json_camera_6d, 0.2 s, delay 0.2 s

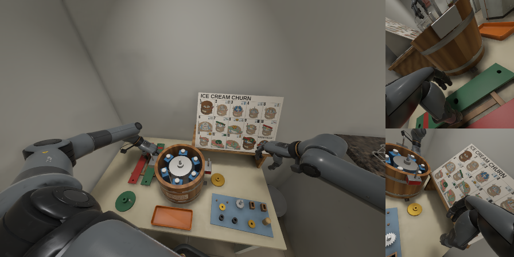R 313 143 557, 1 73 68, -47 -60 65, 41, tips 17 18 124, 26 75 125, 6 75 125, -13 40 67. L -253 191 818, 2 75 66, -99 -5 9, 65, tips 17 -6 124, 27 -87 125, 6 -87 125, -13 -40 67. Base. Camera 745, 0 -74 -67
{"right": {"position": [0.313, 0.143, 0.557], "rotation": [-0.885, 0.321, -0.338, -0.466, -0.599, 0.651], "gripper": 0.041, "thumb": [0.017, 0.018, 0.124], "index": [0.026, 0.075, 0.125], "middle": [0.006, 0.075, 0.125], "ring": [-0.013, 0.040, 0.067]}, "left": {"position": [-0.253, 0.191, 0.818], "rotation": [-0.099, 0.662, -0.743, -0.995, -0.052, 0.087], "gripper": 0.065, "thumb": [0.017, -0.006, 0.124], "index": [0.027, -0.087, 0.125], "middle": [0.006, -0.087, 0.125], "ring": [-0.013, -0.040, 0.067]}, "base": [0.000, 0.000, 0.000]}

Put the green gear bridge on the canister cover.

{"right": {"position": [0.313, 0.143, 0.557], "rotation": [-0.885, 0.321, -0.338, -0.466, -0.599, 0.651], "gripper": 0.041, "thumb": [0.017, 0.018, 0.124], "index": [0.026, 0.075, 0.125], "middle": [0.006, 0.075, 0.125], "ring": [-0.013, 0.040, 0.067]}, "left": {"position": [-0.252, 0.198, 0.828], "rotation": [-0.098, 0.666, -0.740, -0.995, -0.058, 0.080], "gripper": 0.065, "thumb": [0.017, -0.006, 0.124], "index": [0.027, -0.088, 0.125], "middle": [0.006, -0.087, 0.125], "ring": [-0.013, -0.040, 0.067]}, "base": [0.000, 0.000, 0.000]}
